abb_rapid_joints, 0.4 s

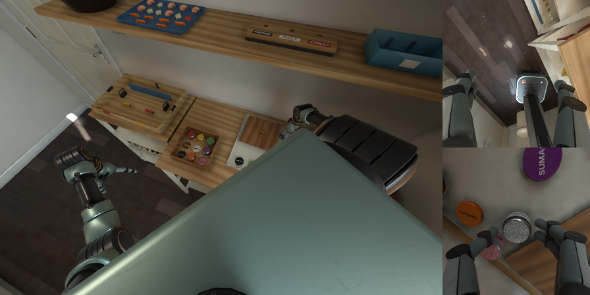R joints -12 54 57 57 -58 -110, 279 -683 903, -1 -11 -99, 12 99 -11, 61, tips 0 -39 145, 12 39 147, -12 38 147. L joints 24 0 77 0 -101 90, 545 237 1009, 0 0 -100, 0 -100 0, 126, tips 0 75 145, 12 -74 147, -12 -74 147. Torso joints 944. Base. Camera 107 -40 1687, 39 -28 -88, -58 -82 0
T_ROB_R: MoveAbsJ [-11.7,53.7,56.8,57.5,-58.4,-109.9], vmax, fine, tool0;
T_ROB_R: g_MoveTo 60.7;
T_ROB_R: Set_thumb [0.0,-39.3,145.4];
T_ROB_R: Set_index [11.5,38.5,146.5];
T_ROB_R: Set_middle [-11.5,38.4,146.5];
T_ROB_L: MoveAbsJ [23.9,0.0,77.2,0.0,-101.1,90.0], vmax, fine, tool0;
T_ROB_L: g_MoveTo 126.1;
T_ROB_L: Set_thumb [0.0,75.1,145.4];
T_ROB_L: Set_index [11.5,-74.1,146.5];
T_ROB_L: Set_middle [-11.5,-74.1,146.5];
Set_torso [944.4];
Set_base [0.0,0.0,0.0];

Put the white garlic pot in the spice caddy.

T_ROB_R: MoveAbsJ [-10.1,52.3,55.0,56.0,-58.0,-110.9], vmax, fine, tool0;
T_ROB_R: g_MoveTo 61.5;
T_ROB_R: Set_thumb [0.0,-39.6,145.4];
T_ROB_R: Set_index [11.5,39.0,146.6];
Set_base [-0.1,-0.1,0.0];
